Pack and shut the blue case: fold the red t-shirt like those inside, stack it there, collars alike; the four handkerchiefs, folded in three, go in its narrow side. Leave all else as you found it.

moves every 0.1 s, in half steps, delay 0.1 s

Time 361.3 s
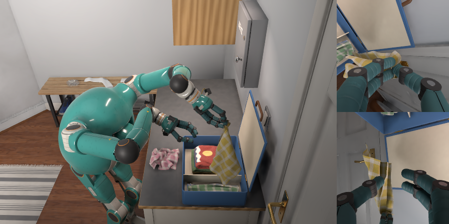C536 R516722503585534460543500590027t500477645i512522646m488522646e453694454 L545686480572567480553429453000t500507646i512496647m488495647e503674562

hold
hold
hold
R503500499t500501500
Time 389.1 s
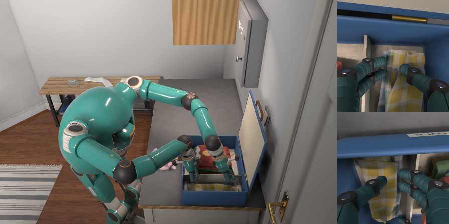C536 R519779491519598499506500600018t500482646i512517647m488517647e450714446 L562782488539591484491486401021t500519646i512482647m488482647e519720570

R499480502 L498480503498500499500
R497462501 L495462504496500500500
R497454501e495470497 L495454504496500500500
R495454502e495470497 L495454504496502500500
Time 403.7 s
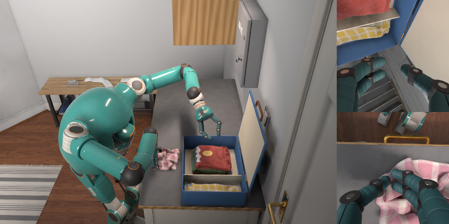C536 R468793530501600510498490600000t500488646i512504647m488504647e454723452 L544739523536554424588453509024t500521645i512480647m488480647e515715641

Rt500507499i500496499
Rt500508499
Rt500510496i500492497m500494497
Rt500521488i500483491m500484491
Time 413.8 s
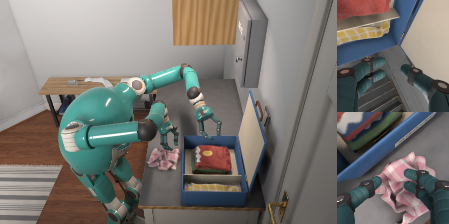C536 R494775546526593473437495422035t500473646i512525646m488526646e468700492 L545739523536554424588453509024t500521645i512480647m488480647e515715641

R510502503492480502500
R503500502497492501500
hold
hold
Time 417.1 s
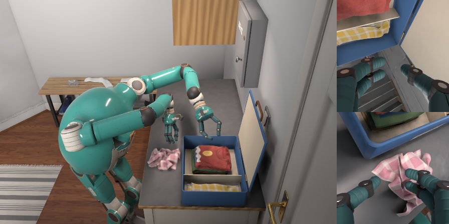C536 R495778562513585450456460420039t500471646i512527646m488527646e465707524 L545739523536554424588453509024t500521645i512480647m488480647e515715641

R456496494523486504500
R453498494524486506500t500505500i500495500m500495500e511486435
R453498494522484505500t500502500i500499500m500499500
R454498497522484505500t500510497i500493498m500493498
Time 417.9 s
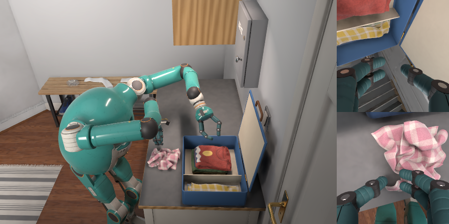C536 R476780560517597483481487403016t500484644i512517646m488517646e469705499 L545739523536554424588453509024t500521645i512480647m488480647e515715641

R462520495517476503500
R464518494517476503500
R477510496511486501500
hold
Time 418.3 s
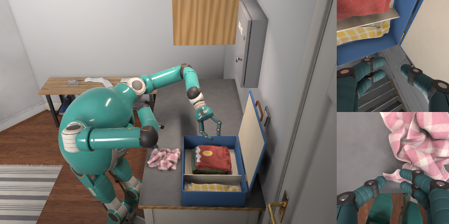C536 R468784560517598498498499400021t500480645i512519647m488519647e468709490 L545739523536554424588453508024t500521645i512480647m488480647e515715641

R500500500500500500500
hold
R500502500
R500512500
R501520498
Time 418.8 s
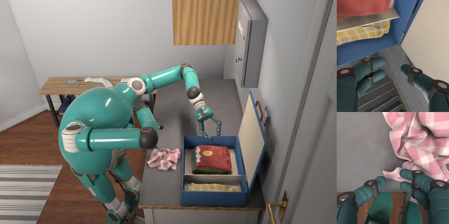C536 R468784560517598499499499400021t500480645i512519647m488519647e468709489 L545739523536554424588453509024t500521645i512480647m488480647e515715641

R503524499
R503524499
R501524498
R501522498
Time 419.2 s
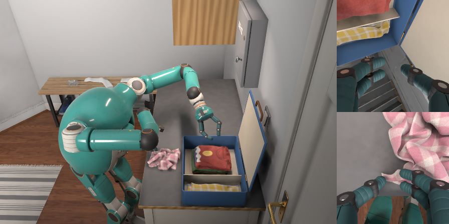C536 R468789560517599499499499400021t500480645i512519647m488519647e469712489 L545739523536554424588453509024t500521645i512480647m488480647e515715641

R500514500
R500506500
hold
hold
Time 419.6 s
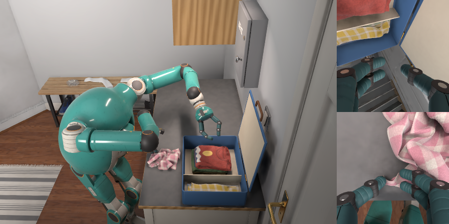C536 R468792559517598499499499400021t500480645i512519647m488519647e469714489 L545739523536554424588453509024t500521645i512480647m488480647e515715641

hold
R499502502t500504500i500496500m500496500
R499504502i500495500m500495500
Rt500505500i500495500m500495500
R499500502t500504500i500495500m500494500
Rt500504500i500495500m500495500
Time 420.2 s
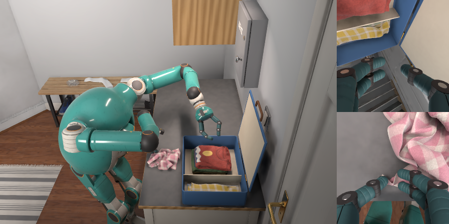C536 R468792559517598499499499400014t500484645i512515647m488515647e469714489 L545739523536554424588453509024t500521645i512480647m488480647e515715641

Rt500504500i500495500m500494500
Rt500504500i500494500m500494500
Rt500504500i500494500m500494500
Rt500504501i500494500m500494500
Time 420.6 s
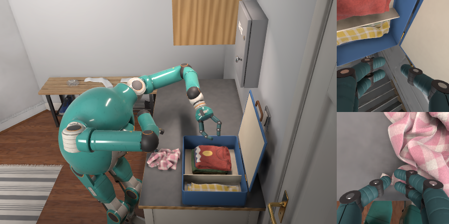C536 R468792560517598499499499400003t500489645i512509647m488509647e469714490 L545739523536554424588453509024t500521645i512480647m488480647e515715641

Rt500505500i500494499m500494499
Rt500506500i500494500m500494499
Rt500507499
Rt500506497i500497498m500494497
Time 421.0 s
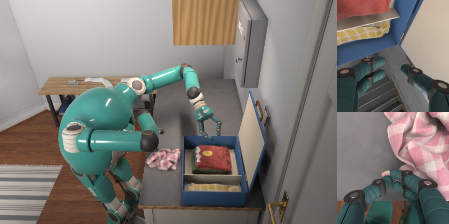C536 R468792560517598499499499400000t500491647i512503647m488506648e469714490 L545739523536554424588453509024t500521645i512480647m488480647e515715641

Rt500513494i500492496m500488495
Rt500518491i500488494m500483493
Rt500518491i500489495m500483493
Rm500483492
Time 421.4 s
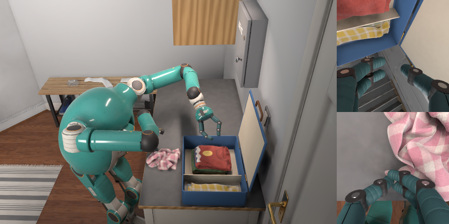C536 R468792560517598499499499400000t500494646i512499646m488505648e469714490 L545739523536554424588453509024t500521645i512480647m488480647e515715641

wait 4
R501492498
R501484498
R503480499
R502480497
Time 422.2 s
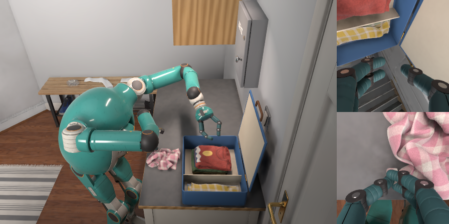C536 R468791560517598499499499400000t500494646i512498645m488505648e469713489 L545739523536554424588453509024t500521645i512480647m488480647e515715641

R503474495500502500500
R506468494500506500500
R506466494500508500500
R506466494502508501500
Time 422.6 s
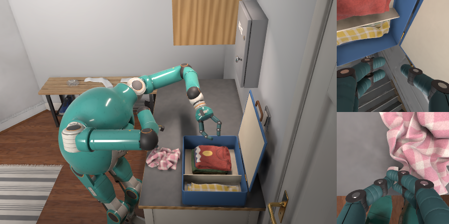C536 R469785559517598499497499400000t500494646i512498645m488505648e468710488 L545739523536554424588453509024t500521645i512480647m488480647e515715641

R506466494502508501500
R506468494501508498500
R502480497500504500500
hold
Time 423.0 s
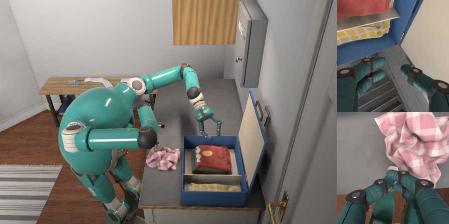C536 R470778557518598499491500400000t500494646i512498645m488505648e468706486 L545739523536554424588453509024t500521645i512480647m488480647e515715641

hold
hold
hold
hold
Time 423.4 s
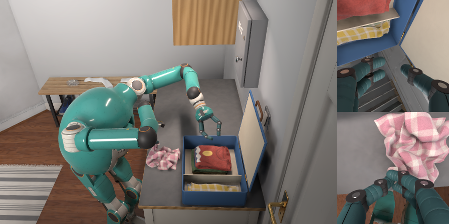C536 R470777557517599499490500400000t500494646i512498645m488505648e468705485 L545739523536554424588453509024t500521645i512480647m488480647e515715641

hold
hold
hold
hold
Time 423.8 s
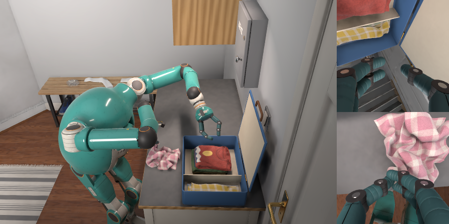C536 R470777557517599499490500400000t500494646i512498645m488505648e468705485 L545739523536554424588453509024t500521645i512480647m488480647e515715641

hold
hold
hold
hold
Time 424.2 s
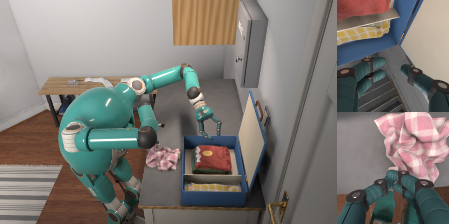C536 R470777557517599499490500400000t500494646i512498645m488505648e468705485 L545739523536554424588453509024t500521645i512480647m488480647e515715641

hold
hold
hold
hold
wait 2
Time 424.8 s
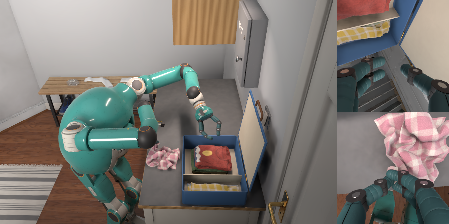C536 R470777557517599499490500400000t500494646i512498645m488505648e468705485 L545739523536554424588453509024t500521645i512480647m488480647e515715641

hold
hold
hold
hold
hold
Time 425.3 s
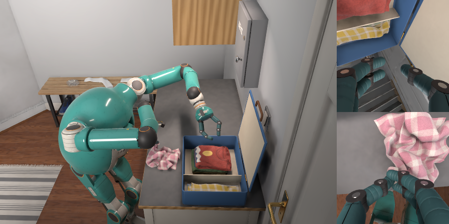C536 R470777557517599499490500400000t500494646i512498645m488505648e468705485 L545739523536554424588453509024t500521645i512480647m488480647e515715641

hold
hold
hold
hold
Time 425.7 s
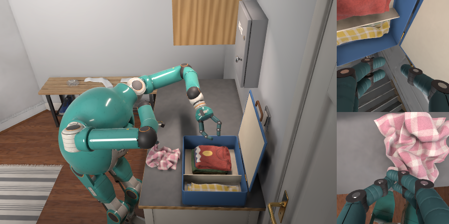C536 R470777557517599499490500400000t500494646i512498645m488505648e468705485 L545739523536554424588453509024t500521645i512480647m488480647e515715641

hold
hold
hold
hold
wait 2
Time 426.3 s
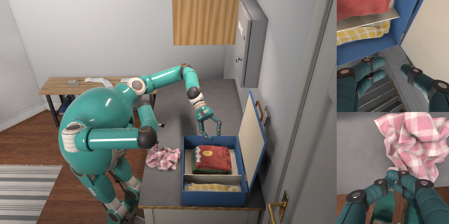C536 R470777557517599499490500400000t500494646i512498645m488505648e468705485 L545739523536554424588453509024t500521645i512480647m488480647e515715641

hold
hold
hold
hold
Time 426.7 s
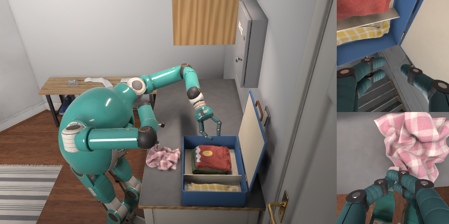C536 R470777557517599499490500400000t500494646i512498645m488505648e468705485 L545739523536554424588453509024t500521645i512480647m488480647e515715641

hold
hold
hold
hold
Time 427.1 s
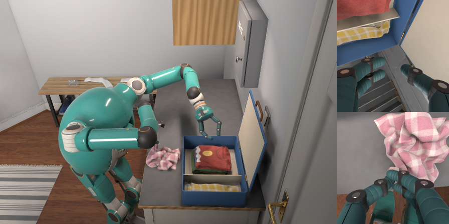C536 R470777557517599499490500400000t500494646i512498645m488505648e468705485 L545739523536554424588453509024t500521645i512480647m488480647e515715641

hold
R503476486502512497500 L497498501499502502500
R508452473505522496500 L496498503498502503500
R510440466505526496500 L496496503495502504500
R510442466505526496500 L495498502495502504500
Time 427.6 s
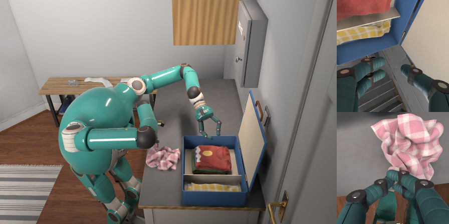C536 R471772554519598499482502402000t500495646i512498645m488505648e467703482 L544738523535554424589454508024t500521645i512480647m488480647e515715642

R511442467505526496500 L496498503495502504500
R509442468505526496500e481460469 L495498502497502505500
R509442468506526494500 L496498503497502505500
R510442466506526494500 L495496502495502504500
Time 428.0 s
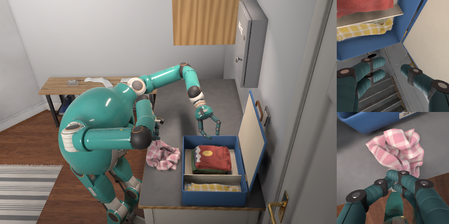C536 R473759547522598499464507407000t500495646i512498645m488505648e463695474 L543738523532553421590458508024t500521645i512480647m488480647e514714643

R510446466507524495500 L495498502494502506500
R510448466508524493500 L495498502496502507500
R509450464508522490500 L496498503497502505500
R509450464509522489500 L495496504495502504500
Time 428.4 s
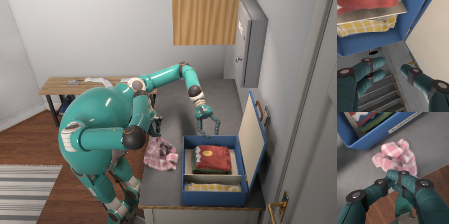C536 R475747540527596500448514416000t500495646i512498645m488505648e458689466 L542737524529552419592462508024t500521645i512480647m488480647e513714645

R509450464509522491500 L494496503495502504500
R509450464511522492500 L495496502495504504500
R510448466512522491500 L495498502497504505500
R508450465512522491500 L496498503496502507500
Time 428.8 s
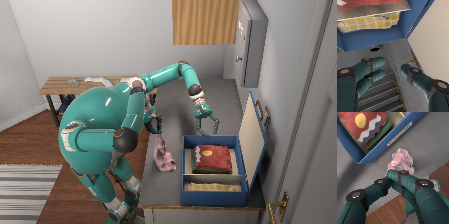C536 R477736532534594502436524427000t500495646i512498645m488505648e451684457 L541736524526550417593465508024t500521645i512480647m488480647e512713646

R509450464511520492500e461478467 L495496502494502506500
R510450465511520492500 L495498502495502504500
R513446464512522491500 L494496503494502506500
R519444462513522489500 L493498505495504509500
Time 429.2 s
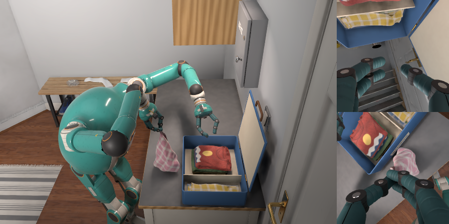C536 R479725525540592504428534440000t500495646i512498645m488505648e443680449 L540735525522548415595469507024t500521645i512480647m488480647e511713648

R520442461515522490500 L491496504493504508500
R520442461515522490500 L492496502493504508500
R521442459515522490500 L492496502493504508500
R520444461517522489500 L494494503493504508500
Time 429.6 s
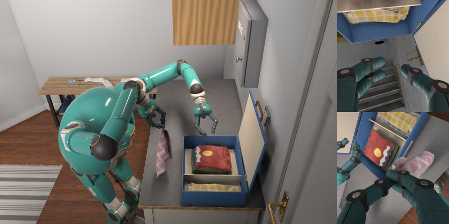C536 R483713516548588507422546457000t500495646i512498646m488505648e435678443 L538735526517545412597475506024t500521645i512480647m488480647e510713650

R521442462517522489500 L491496504493504508500
R521446462517520491500e465492481 L491496504493504508500
R528454465514518492500 L494496503494504506500
R535462469512514491500 L495496502494502506500
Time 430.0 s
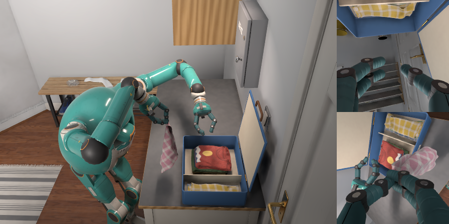C536 R488701508555583509421556476000t500495646i512498646m488505649e428677438 L536734526512542410598481505024t500521645i512480647m488480647e508713651

R539466471510512490500 L495494502494502506500
R539470471511512492500 L494496503494504506500
R539470471511512492500 L494498503496504507500
R538470473511512492500 L494496503496504507500
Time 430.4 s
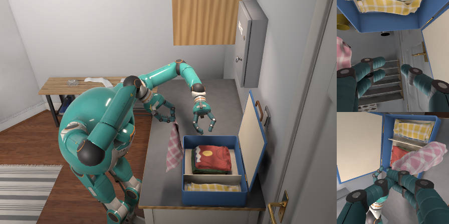C536 R496693501561578510422562489000t500495646i512498646m488505649e426678437 L535733527509539408599485503024t500521645i512480647m488480647e508714652

R537470470512512491500 L494498503494504506500
R539470471512510491500 L492496502494504506500
R550480473510508494500 L492496502493504508500
R563490473507506495500e517506507 L492496502492504510500
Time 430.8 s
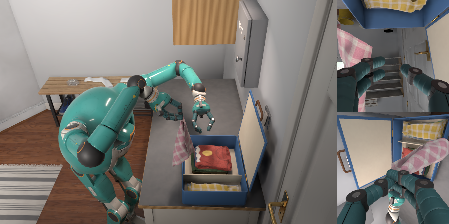C536 R504687495567574512426567501000t500495646i512498646m488506649e426679436 L533732528505536407600490501024t500521645i512480647m488480647e507716653

R568498472506506497500e520508509 L492498502492504510500
R567496473506506497500e524510511 L492496502493504508500
R567496473508506498500e526508515 L491496504493504508500
R564496476508504498500 L491492504493504508500
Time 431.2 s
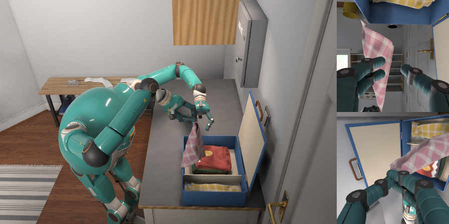C536 R518685489569572513427568508000t500495646i512498646m488506649e431681438 L531731528500531405600497499024t500521645i512480647m488480647e506719654

R539500483
R513498493
hold
hold
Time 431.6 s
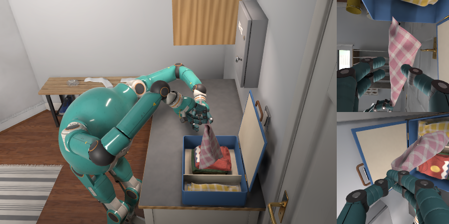C536 R527685486569571514428568512000t500495646i512498646m488506649e434682440 L530730529497528404600500497024t500521645i512480647m488480647e506721655

hold
hold
hold
R500500500
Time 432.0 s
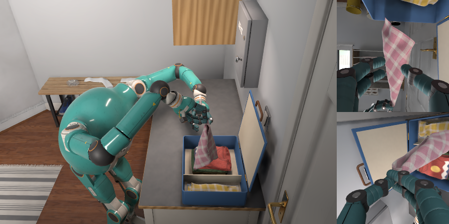C536 R527685486570570514428569512000t500495646i512498646m488506649e434682440 L530730529497528404600500497024t500521645i512480647m488480647e506721655

hold
hold
hold
hold
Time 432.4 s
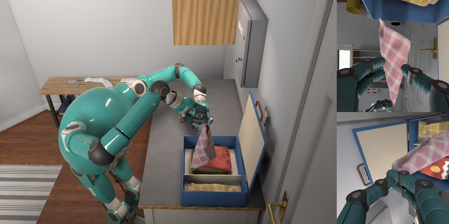C536 R527685486570570514428569512000t500495646i512498646m488506649e434682440 L530730529497528404600500497024t500521645i512480647m488480647e506721655

hold
hold
hold
hold
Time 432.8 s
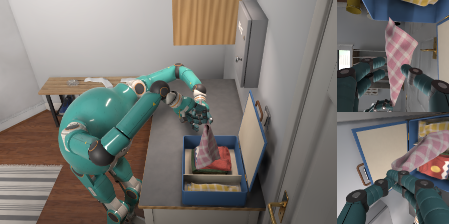C536 R527685486570570514428569512000t500495646i512498646m488506649e434682440 L530730529497528404600500497024t500521645i512480647m488480647e506721655

hold
hold
hold
hold
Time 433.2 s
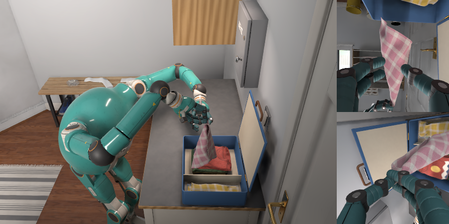C536 R527685486570570514428569512000t500495646i512498646m488506649e434682440 L530730529497528404600500497024t500521645i512480647m488480647e506721655

hold
hold
hold
hold
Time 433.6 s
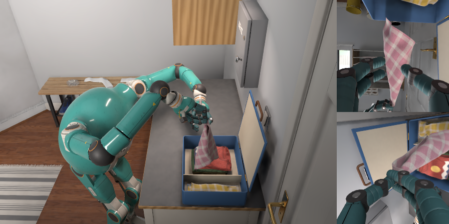C536 R527685486570570514428569512000t500495646i512498646m488506649e434682440 L530730529497528404600500497024t500521645i512480647m488480647e506721655

hold
hold
hold
hold
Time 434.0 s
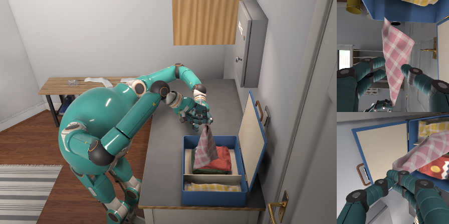C536 R527685486570570514428569512000t500495646i512498646m488506649e434682440 L530730529497528404600500497024t500521645i512480647m488480647e506721655

R500500500511512501500
R500500500523522504500
R501500498527526506500
R499500497527526506500
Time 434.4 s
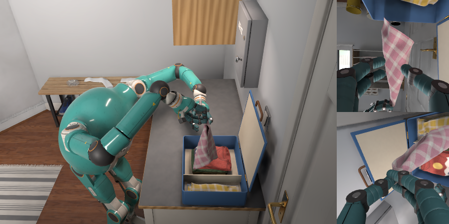C536 R527685486570570514429566523000t500495646i512498646m488506649e434682440 L530730529497528404600500497024t500521645i512480647m488480647e506721655

R499500497525524505500
R499500497525524505500
R501500498527526506500
R501500498527526506500
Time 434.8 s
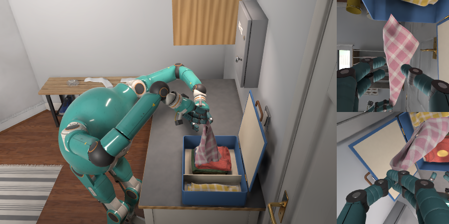C536 R527685485570570515433557548000t500495646i512498646m488506649e434682440 L530730529497528404600500497024t500521645i512480647m488480647e506721655

R501500498527526506500
R499500497526526507500
R498500499524524506500
R500500500525524505500
